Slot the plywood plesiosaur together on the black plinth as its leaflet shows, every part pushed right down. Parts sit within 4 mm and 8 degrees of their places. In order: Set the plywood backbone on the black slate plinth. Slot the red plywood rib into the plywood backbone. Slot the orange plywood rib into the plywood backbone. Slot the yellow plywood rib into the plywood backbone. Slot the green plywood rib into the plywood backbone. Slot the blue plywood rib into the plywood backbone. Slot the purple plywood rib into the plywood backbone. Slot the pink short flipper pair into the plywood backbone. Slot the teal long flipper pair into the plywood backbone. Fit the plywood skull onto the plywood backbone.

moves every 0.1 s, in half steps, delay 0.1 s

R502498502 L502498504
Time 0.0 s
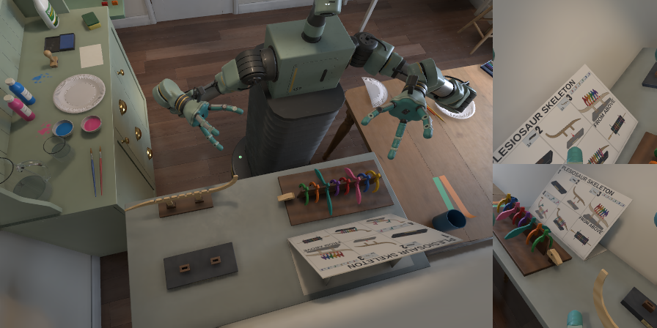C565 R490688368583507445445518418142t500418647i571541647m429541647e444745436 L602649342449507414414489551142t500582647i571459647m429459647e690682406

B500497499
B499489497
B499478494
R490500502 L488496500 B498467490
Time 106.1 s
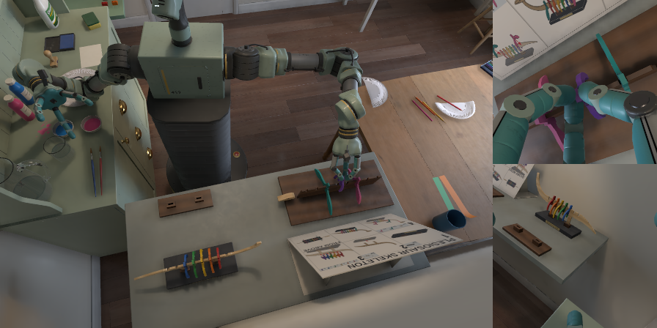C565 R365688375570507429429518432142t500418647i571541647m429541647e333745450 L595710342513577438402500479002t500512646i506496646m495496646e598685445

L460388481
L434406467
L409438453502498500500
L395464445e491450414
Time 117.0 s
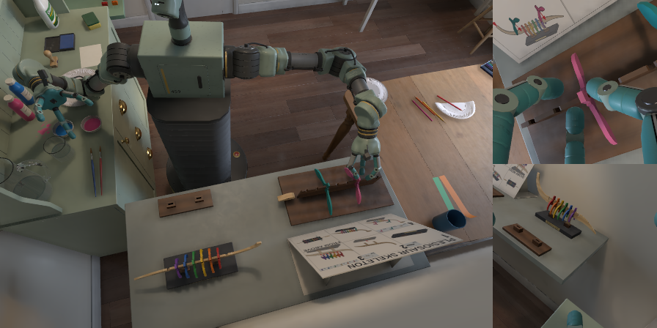C565 R365688375570507429429518432142t500418647i571541647m429541647e334745451 L613720346513579440402500479025t500521646i517490647m482490647e597689450

hold
L498498502
L498498502
L500500502
L506510504
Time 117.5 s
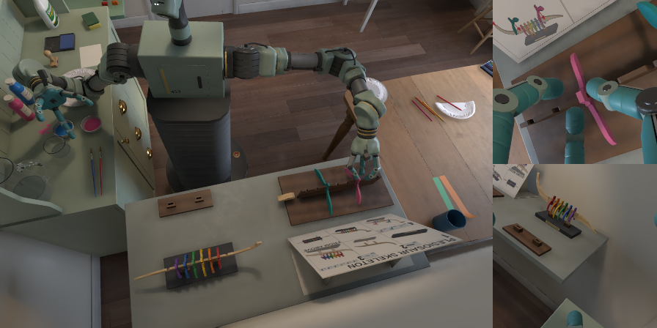C565 R364688375570507429429518432142t500418647i571541647m429541647e334744451 L612720346513579440402500479025t500521646i517490647m482490647e597689450

L512524506
L510532506
L506532504
L502520502
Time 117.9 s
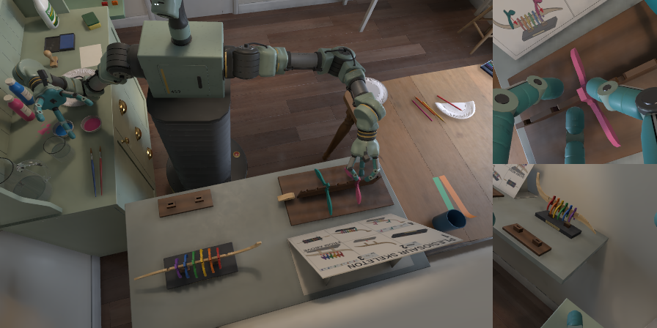C565 R364688375570507429429518432142t500418647i571541647m429541647e334744451 L614725347513579440402500479025t500521646i517490647m482490647e597689451

hold
hold
Lt500496500i497502500m504502500
Li496503500
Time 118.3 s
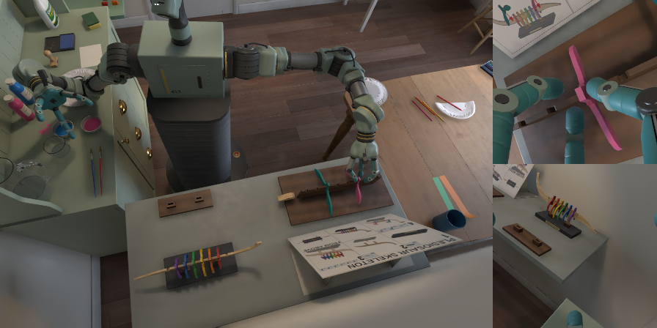C565 R364688375570507429429518432142t500418647i571541647m429541647e334744451 L614727347513579440402500479025t500520646i517490647m482490647e597690451

Lt500495500i496503500m504502500
Lt500495500i496503500m505503500
Lt500495500i495503500
Lt500501500i495502500m501500500
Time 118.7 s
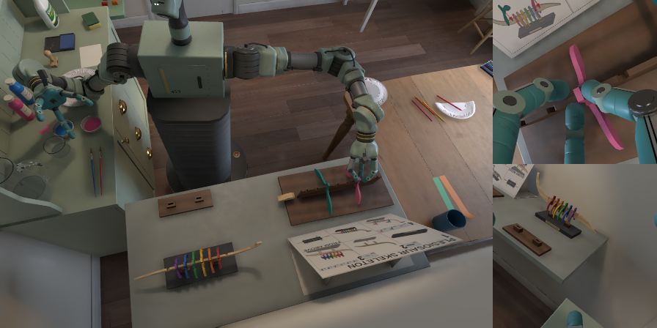C565 R364688375570507429429518432142t500418647i571541647m429541647e334744451 L614727347513579440402500479014t500515647i512493647m487492647e597690451

Li495503499m500500499
Li495503500
Li496503500
Lt500499499i499501499m502500499
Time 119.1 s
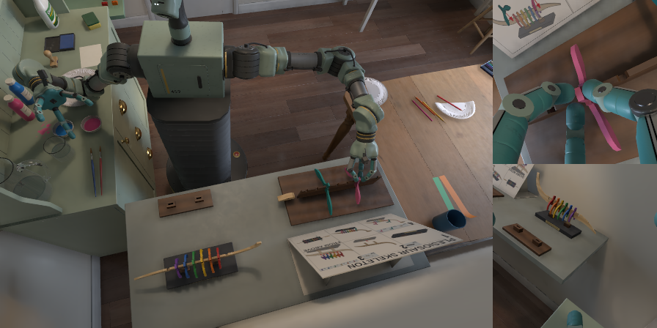C565 R364688375570507429429518432142t500418647i571541647m429541647e334744451 L614727347513579440402500479010t500517647i506496647m486493647e597690451

Lt500494498i495503496m507503497
Lt500491496i493504494m510505495
L498494502t500491496i493505495m510506495
L498480502t500494497i494504496m505503497
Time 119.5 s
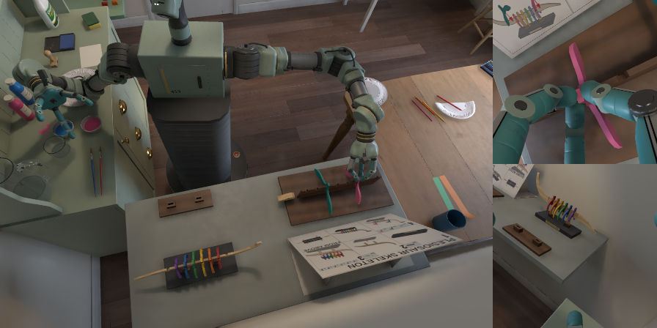C565 R364688375570507429429518432142t500418647i571541647m429541647e334744451 L614727347513579440402500479004t500514646i504496645m492495644e597690451

L500458502t500493497i494505496m506503497
L500430502t500492497i492506495m507504496
L500406502t500490496i490507493m509505495
L496386500
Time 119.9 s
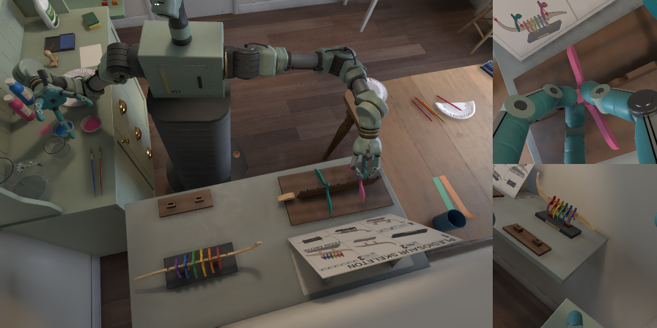C565 R365688375570507429429518432142t500418647i571541647m429541647e334744451 L615716347513579440402500479003t500514646i504496645m492495644e597688449

L490376498m509505495e505478460
L476374492t500490495i489508492m510506494
L462380483t500489494i487509491m512507493
L440394473t500487493i485510489m513508491
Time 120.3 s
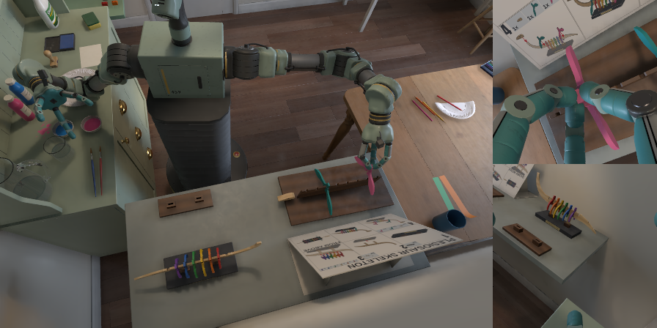C565 R365688375570507429429518432142t500418647i571541647m429541647e333745451 L612697346513579440402500479002t500513646i504496645m492496644e598684444

L420412465t500489494i487509491m512507493
L403436457t500491496i490507493m509505495
L393456451
L387478448
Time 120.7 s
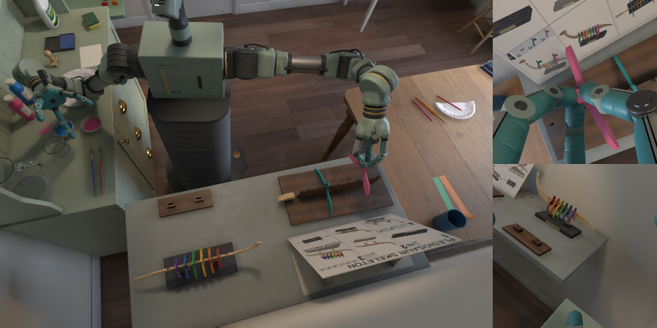C565 R364688375570507429429518432142t500418647i571541647m429541647e333745451 L598682339513579440402500479002t500513646i504496645m492496644e598677433

L385488446500498500500
L383496446
L383496446e477460422
L385498446e473460422
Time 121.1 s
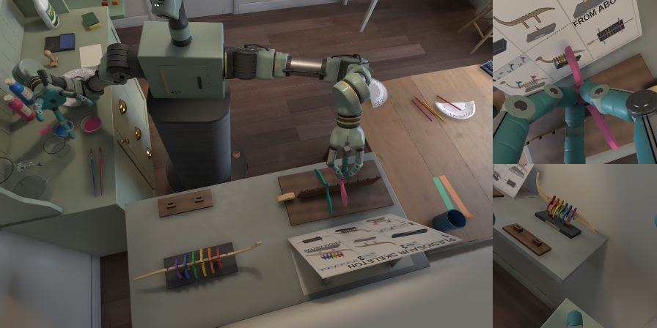C565 R364688375570507429429518432142t500418647i571541647m429541647e333745451 L574681327514579440403500478002t500513646i504496645m492496644e594669416

L385496448
L385496448
L383498448
L385498446
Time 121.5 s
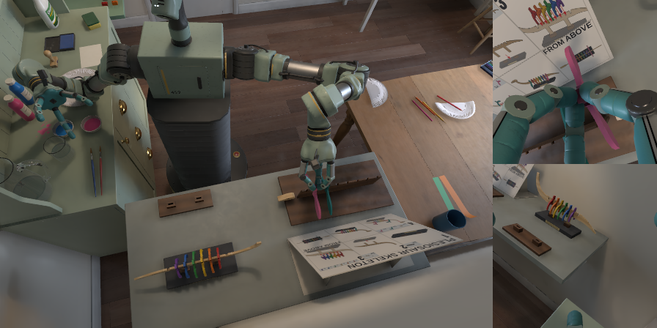C565 R364688375570507429429518432142t500418647i571541647m429541647e333745451 L556680318514579440403500478002t500513646i504496645m492496644e590663405

L385498446
L387496446
L385496448
L385498448500498500500
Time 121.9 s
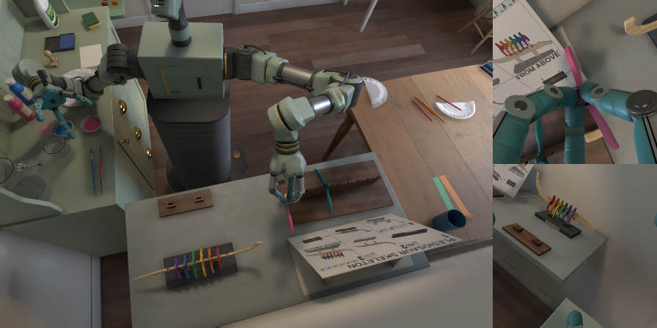C565 R364688375570507429429518432142t500418647i571541647m429541647e333745451 L534680308514579440402500478002t500513646i504496645m492496644e579657388

L385498446
L387498446
L387496446
L387496448
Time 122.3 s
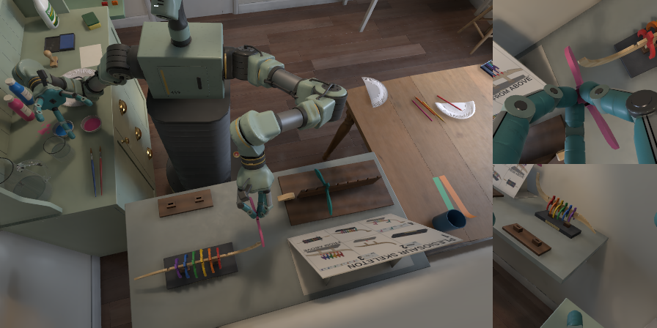C565 R364688375570507429429518432142t500418647i571541647m429541647e333745451 L513681297515579441403501477002t500513646i504496645m492496644e563652372

L387496448
L387498448
L387498448
L387498448t500490495i489507493m510506494
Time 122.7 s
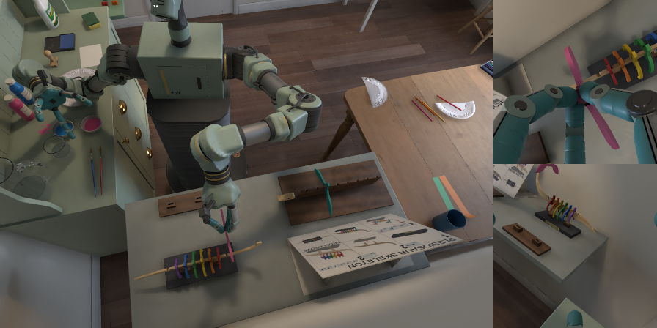C565 R364688375570507429429518432142t500418647i571541647m429541647e333745451 L492680287515579441403501477002t500513646i504496645m492496644e544649361

L389496448t500488494i487508492m512507493
L389498448498498502500t500487493i485509490m513508491e366510466
L391500448t500486492i485510488m514508490
L395514453i484510488m515508490
